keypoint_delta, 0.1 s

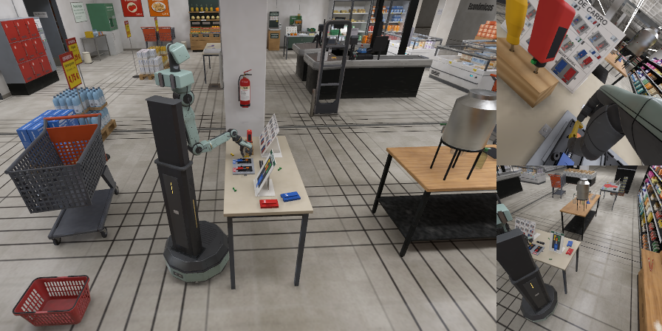R -20 1205 2152, 0 100 0, 98 0 18, 22, tips 19 28 149, 20 85 150, 8 54 76, -14 52 67. Base. Camera 2133, 0 52 85, 100 0 0

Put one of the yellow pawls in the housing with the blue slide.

R506500497515500505486500495t500508498i501492499m500499501r500500500 B500500500
